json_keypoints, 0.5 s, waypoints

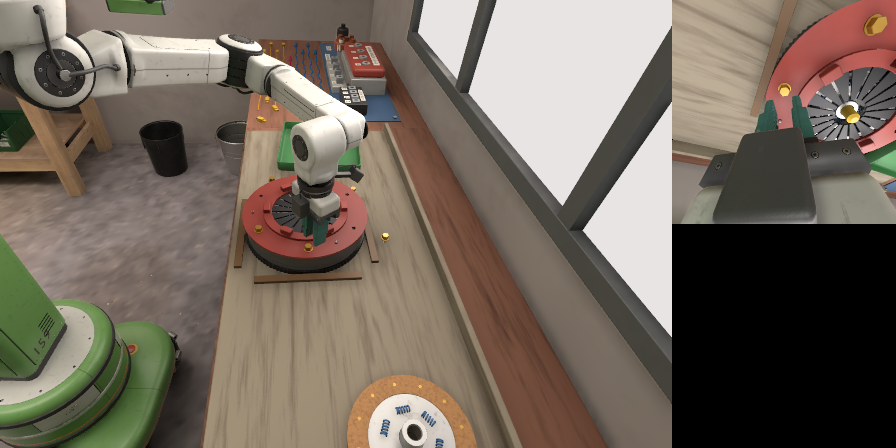R 739 11 134, 0 1 -100, -63 78 0, 24. Base. Camera 750 -564 696, 4 73 -68, 100 0 6
{"arm": {"points": [738.3, 10.0, 253.7, 752.5, -6.4, 133.7, 724.9, 27.8, 133.7]}, "base": [0.0, 0.0, 0.000]}

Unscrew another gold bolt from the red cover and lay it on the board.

{"arm": {"points": [726.5, 4.2, 235.3, 728.8, -17.6, 115.3, 724.4, 26.2, 115.3]}, "base": [0.2, -0.1, 0.000]}
